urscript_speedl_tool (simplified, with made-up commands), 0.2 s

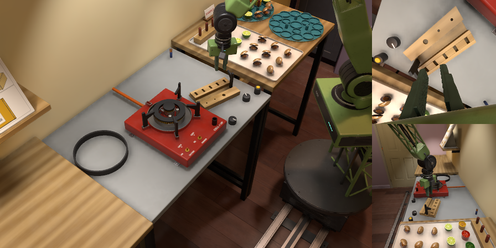R 147 1045 1308, -1 100 0, -99 -1 -17, 23. Base. Camera 1998, 0 72 69, 100 0 0

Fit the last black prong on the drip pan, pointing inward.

speedl(in_tool([-0.062, -0.176, 0.065, 0.01, 0.02, -0.50]), a=5)
rq_move(198)
set_base([0.000, 0.000, 0.00])
